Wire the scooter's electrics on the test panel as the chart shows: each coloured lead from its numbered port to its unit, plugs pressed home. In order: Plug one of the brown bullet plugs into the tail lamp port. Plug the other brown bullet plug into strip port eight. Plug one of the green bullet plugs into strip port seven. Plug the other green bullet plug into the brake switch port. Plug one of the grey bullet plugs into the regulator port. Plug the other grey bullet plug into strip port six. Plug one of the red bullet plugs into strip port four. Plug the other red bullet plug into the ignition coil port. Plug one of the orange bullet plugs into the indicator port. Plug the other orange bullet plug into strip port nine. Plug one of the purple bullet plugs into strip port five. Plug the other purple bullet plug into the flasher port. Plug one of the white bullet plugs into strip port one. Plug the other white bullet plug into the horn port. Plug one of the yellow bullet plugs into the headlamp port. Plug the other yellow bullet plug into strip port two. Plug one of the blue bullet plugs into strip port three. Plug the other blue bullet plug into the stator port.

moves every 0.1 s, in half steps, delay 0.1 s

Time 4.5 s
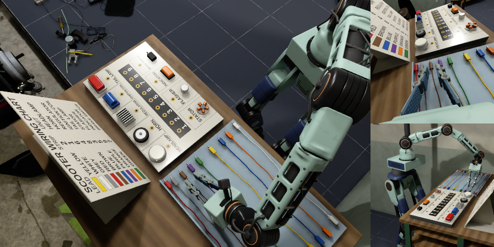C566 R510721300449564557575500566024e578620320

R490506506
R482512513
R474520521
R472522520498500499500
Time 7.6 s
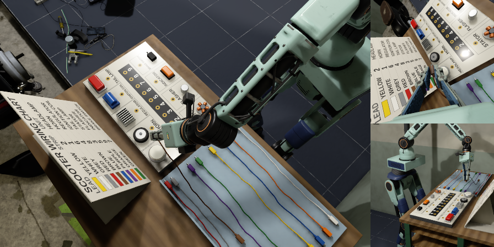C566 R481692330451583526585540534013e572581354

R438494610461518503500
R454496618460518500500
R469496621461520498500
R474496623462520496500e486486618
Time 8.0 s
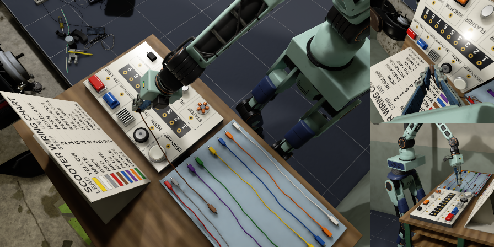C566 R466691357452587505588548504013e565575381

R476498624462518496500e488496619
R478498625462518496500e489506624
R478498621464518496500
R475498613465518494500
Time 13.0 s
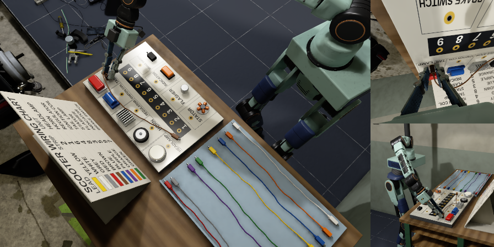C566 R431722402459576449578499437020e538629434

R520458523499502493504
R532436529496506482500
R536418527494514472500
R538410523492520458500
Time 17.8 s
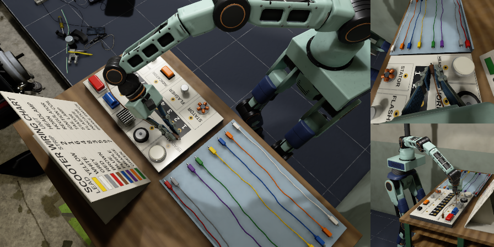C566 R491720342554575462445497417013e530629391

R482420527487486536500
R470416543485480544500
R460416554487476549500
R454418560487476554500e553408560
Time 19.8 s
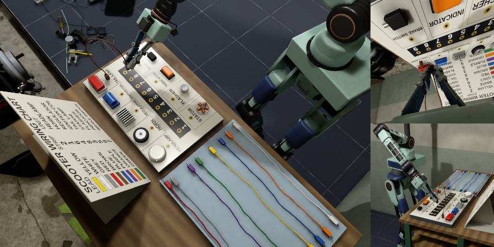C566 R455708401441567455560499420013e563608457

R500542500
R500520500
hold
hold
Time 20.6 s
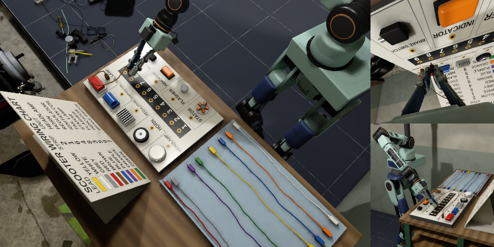C566 R454716401441567455559499420013e561616459

hold
hold
hold
R503510499498498504500
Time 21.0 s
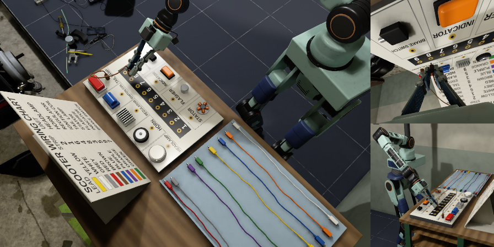C566 R454716401441567455559499420013e561616459

R504520497497498505500
R502520496
R499514497
R500512500
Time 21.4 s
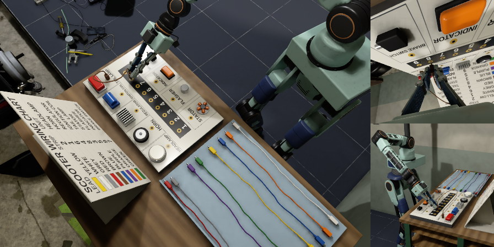C566 R455719401440565454560499420013e562621462

R501512503
R500514500
R500518500
R500520500
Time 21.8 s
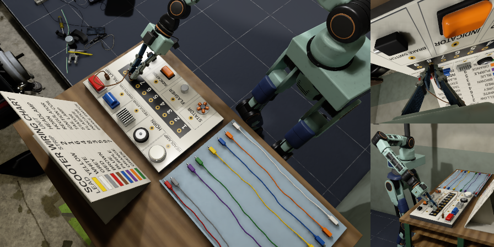C566 R455721401439565454560500420013e561623463

R500522500
R500518500
hold
R500510500
R500504500
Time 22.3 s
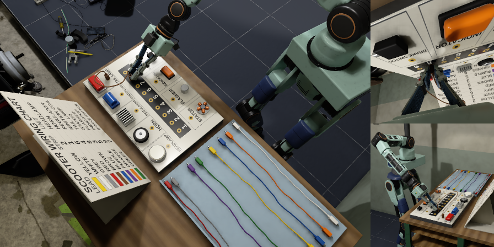C566 R455722401439564454560500420013e561625463

R500500500
R500498500
hold
hold
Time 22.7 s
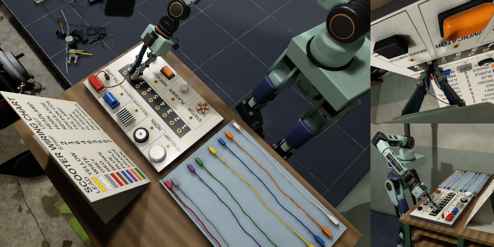C566 R455722401440565454560500420013e561623462

R500498500500500500515
R502498501500500500507
hold
R500500500
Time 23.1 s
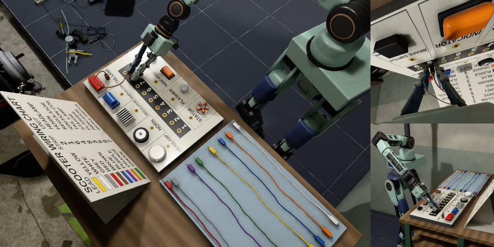C566 R455722401440565454560500420022e561623462

R505494503
R515482510
R526456520500500500504
R532428525
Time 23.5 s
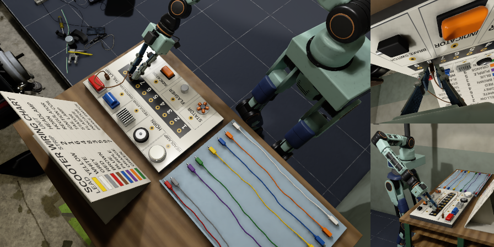C566 R457719402440565454560499420020e565619464

R528406521506498501500
R518388513513494504500
R511382501526488506500
R507380495540484509500
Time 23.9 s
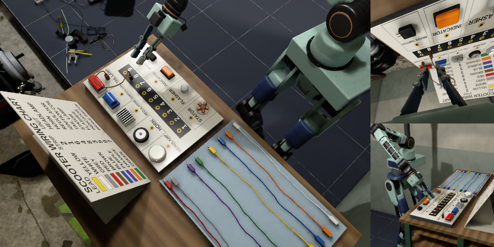C566 R462697407439567458562507422024e575597458

R513394475551480510500
R525424454554478509500
R532456440548480506500
R532490445536486504500
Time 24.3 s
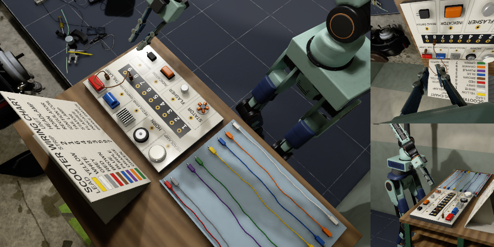C566 R467678400439575475571537440024e580572430

R530508448528488503500
R531514451526488502500
R528512453524490501500
R523512458520492501500
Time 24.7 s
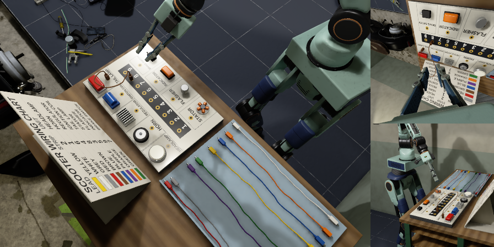C566 R473679390439578485575549455024e581566414

R521512468518492500500
R519512471516492499500
R519514467516492499500
R519514467516494499500
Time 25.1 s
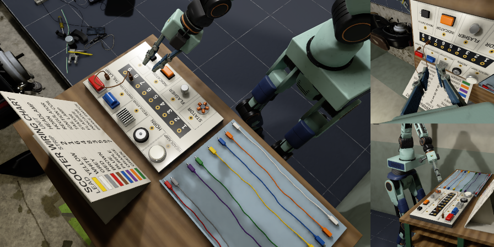C566 R478682382440579492577556469024e582564393

R521514468516494499500
R521514466518492500500
R522516464521492499500
R524516461521492499500
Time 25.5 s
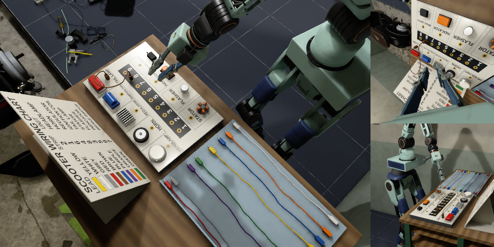C566 R483685375440580499579559481024e585565376

R521514462519492498500
R522516464519492498500e520516434
R533524447526488497500e529524416
R547534423538482496500e542536394
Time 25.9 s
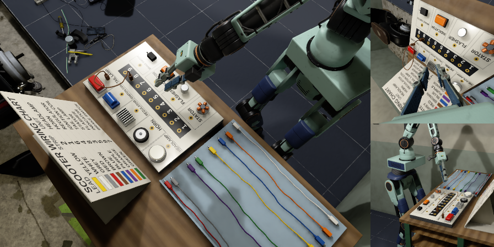C566 R487688368441580506580559493024e589567365

R556540405547478495500e548548390
R560542402551478492500e542550407
R563546400553478488500e530552421
R564546398552476486500e517554430
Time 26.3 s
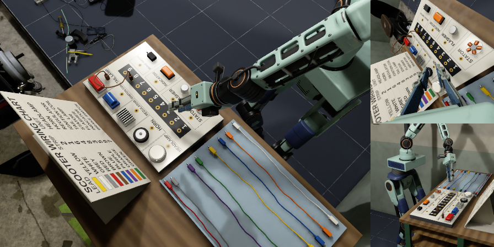C566 R501697347442578526581551528024e599579339

R564550398551476483500
R561556405549478482500
R556566414547480481500
R548574426543484481500
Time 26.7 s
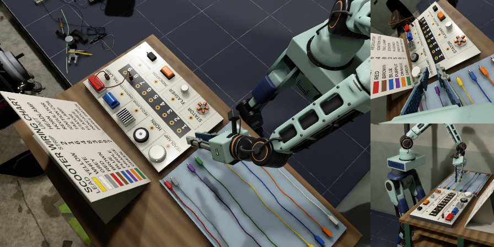C566 R513707328445572543579528555024e600590328

R539570439536486482500
R528552458524490487500
R516530477512496495500
R504512491
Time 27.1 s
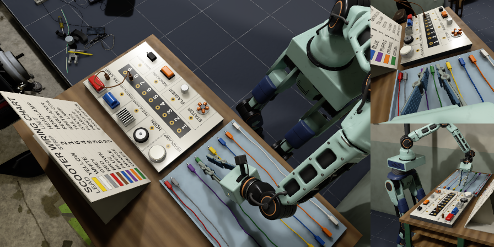C566 R522722314448564557574500567024e597611316

R499502497498498499500
hold
hold
R493504505
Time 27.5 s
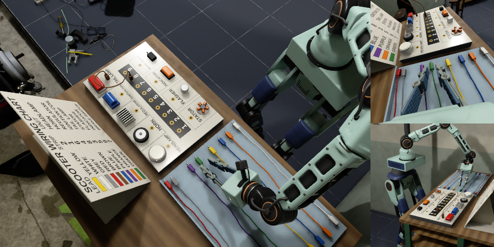C566 R522722313448564557574500567024e597611316

R485508513498500499500
R478514518
R475516519496502498500
R482520513
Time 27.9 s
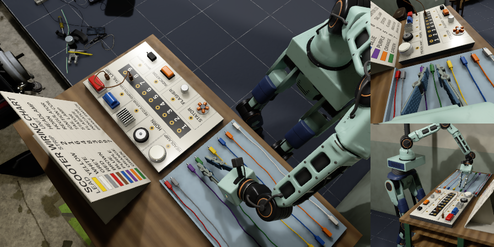C566 R519724315449565556574500567024e595611316

R489520508
R496516503
R497510501
R499506502
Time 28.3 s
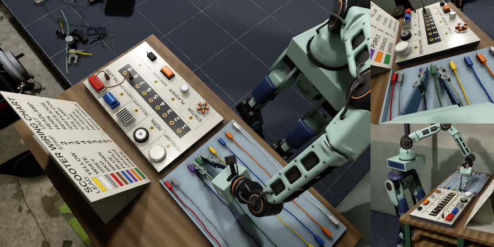C566 R516728318450566556575500567024e593614316

hold
R500504500500500500476
hold
hold
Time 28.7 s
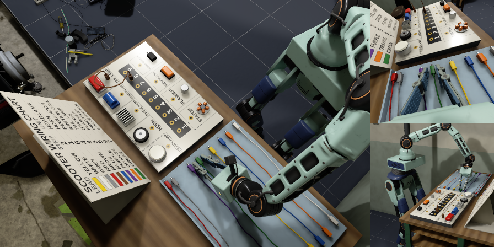C566 R516728318450565556575500566023e593614316

hold
hold
hold
R497484501496500500500
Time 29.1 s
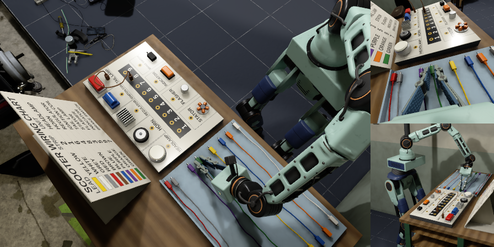C566 R516729318450565556575500566013e593615316

R496462504489502504500
R488432519476510508500
R477408533465516512500
R464398549456520512500e512384575
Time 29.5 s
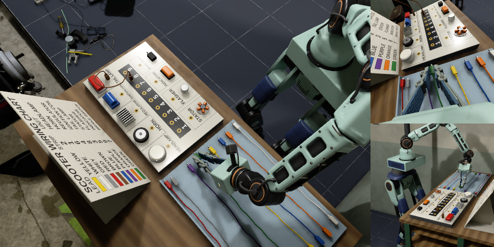C566 R514718320449570550577512562013e594605320

R456396561452522512500
R454400564453524510500
R452402565453526510500
R450408569452526507500
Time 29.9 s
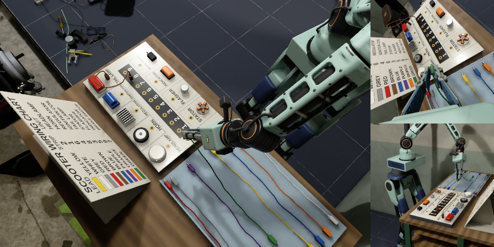C566 R504693335449581528584540535013e596575345

R447416574453526505500
R438438583452526503500
R432462591450526502500e472472596
R433480589455524500500e465486579
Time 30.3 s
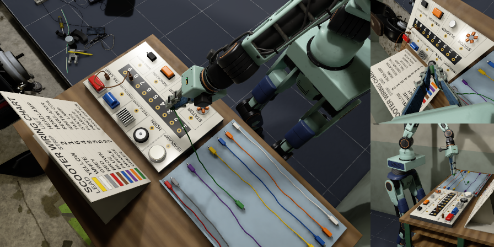C566 R493680350451587509587549505013e593566364

R437490585461522498500e458496571
R440500580461522498500e451504567
R444514577460522496500e445512566
R445526578460522496500e436520571
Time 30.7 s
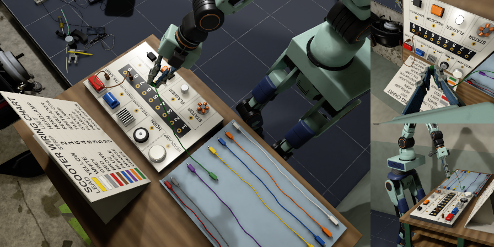C566 R477679370453587488586543470013e581565384

R450548569459522493500e426532581
R454570564455524491500e417546595
R456586561453524490500e414562600
R455594563453524488500e412580604
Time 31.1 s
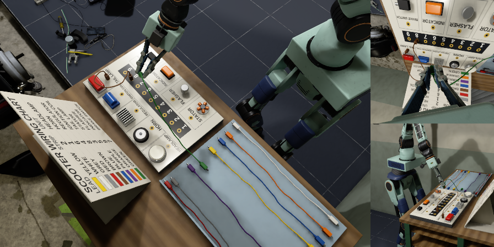C566 R467693385454583469580523444013e563575403

R462596555457520488500e422588593
R472594542465516489500
R487576522479510492500
R496552507491506496500
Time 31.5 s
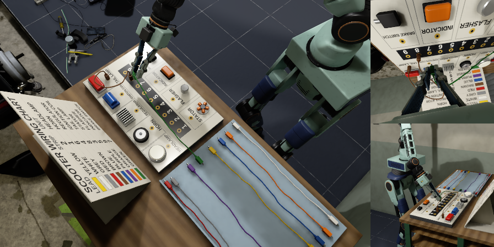C566 R460710394456578454574502432013e551589417

R501530498498502499500
R501514498
hold
hold
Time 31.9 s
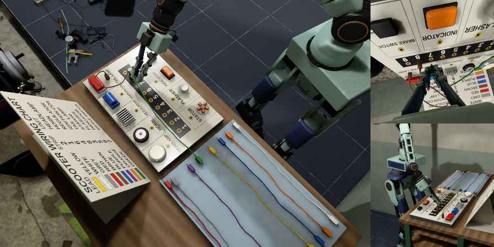C566 R460716394456577454573500431013e548595420

R501502498
hold
hold
R501502498
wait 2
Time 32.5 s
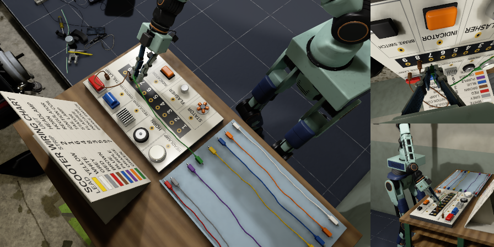C566 R460716394456577454573500431013e548595420

hold
R500502500
R502510501497500501500
R504518502496500503500
R504520502
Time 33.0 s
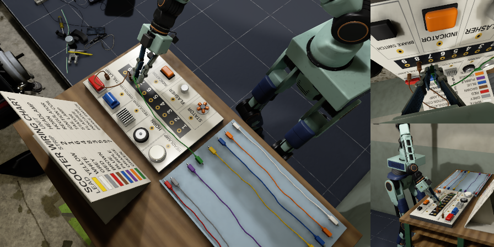C566 R461718394456576453573500431013e547597422

R503514499
R500512500
R500512500
R500514500
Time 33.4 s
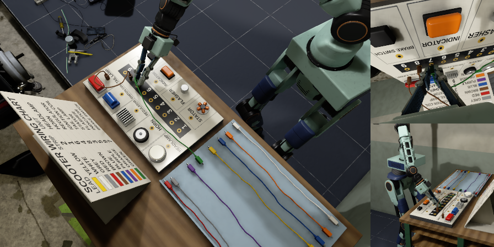C566 R461721394455576452573500431013e547599424

R500518500
R500520500
R500522500
R500518500
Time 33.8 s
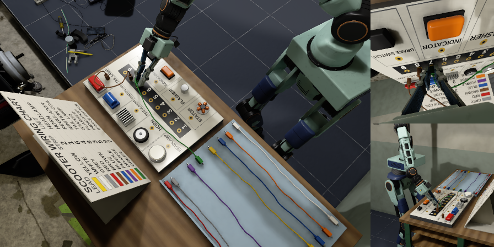C566 R461723394455575452573500431013e546600425

hold
R500510500
R500504500
R500502500
R500498500
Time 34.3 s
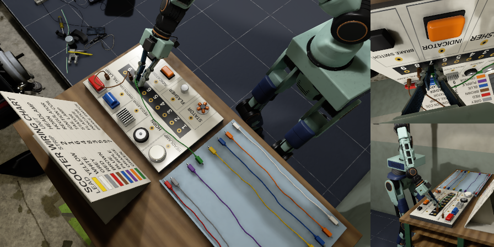C566 R461723394455576452573500431013e546600425

hold
hold
R502498501500500500515
R502498501500500500507
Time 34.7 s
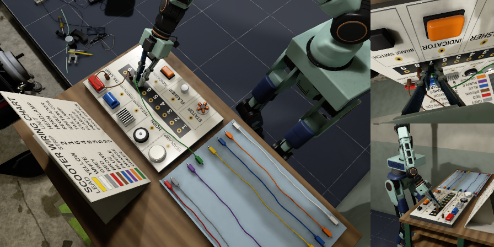C566 R461723394456576452573500431013e546600424

R500498500
hold
R504492504
R514478512
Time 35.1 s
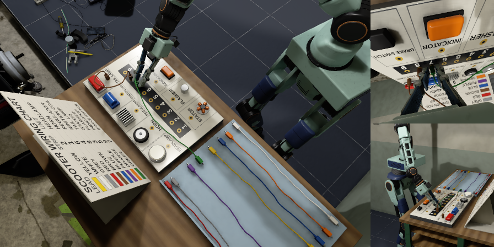C566 R461722394456576452573500431020e546600424

R528452512500500500504
R540424504498500499500
R547406487496504491500
R546400471492510480500
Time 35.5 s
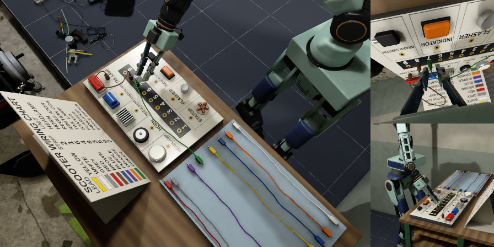C566 R468710396456576452572498431024e556586421

R538400461487516469500
R529404465483522458500
R521412472482526451500
R518420473484528447500
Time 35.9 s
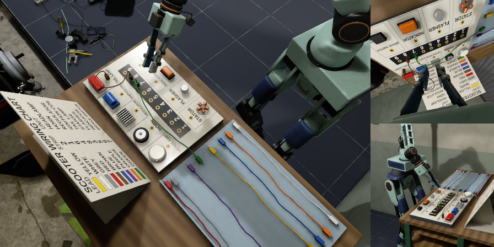C566 R475691389465580450561479424024e563576411

R521448463486528448500
R529488447487530446500
R534522432489530445500
R537540427490530448500
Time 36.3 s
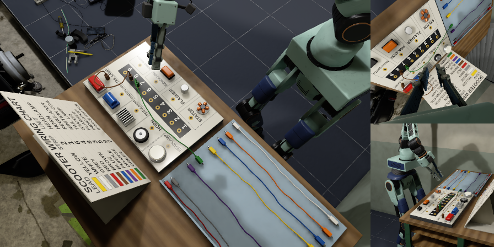C566 R481680379489584446525450417024e562576401

R539548426495530448500
R540550424497530447500e462534456
R538550423499528448500
R541550422499528448500
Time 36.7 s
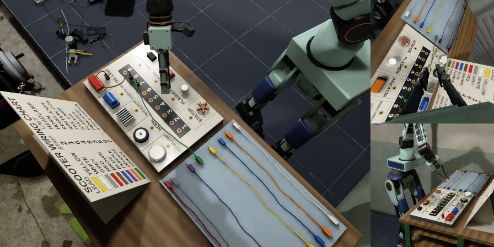C566 R488689365507583444489445417024e556581395

R539548426501528449500
R540548424504528446500
R538554423507528445500
R535560430511526447500
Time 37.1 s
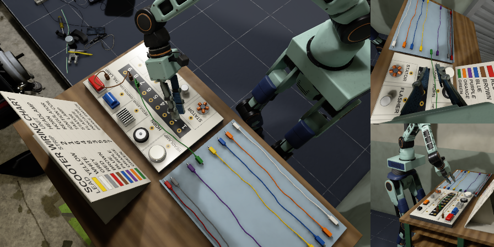C566 R499701346530576442448462424024e545595384

R532566440512524450500
R529572447510522453500
R521566459510518462500
R514550471507512477500
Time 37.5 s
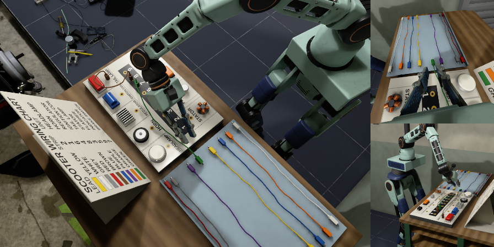C566 R505716333547566442426492433024e537612377

R508528484503506490500
hold
R500502500500502500500
hold
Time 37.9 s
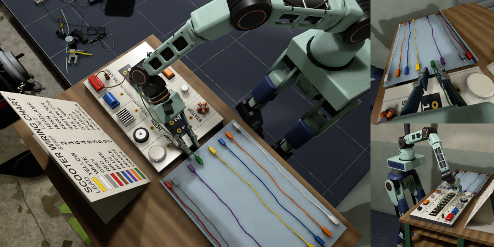C566 R507721330549564441424500436024e536616376

hold
hold
hold
R499498502
hold
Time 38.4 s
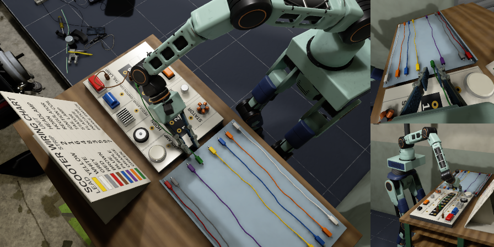C566 R507721330549564441423500436024e536615376

hold
hold
R507502490506498505500
R515506479515496514500
R523508467523494521500
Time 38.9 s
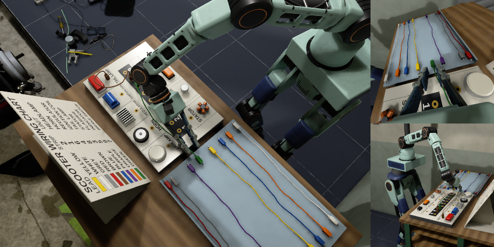C566 R507721330548566442423500436024e537614375

R525510463527494522500
R521514470521494517500
R513518482512496508500
R505518494
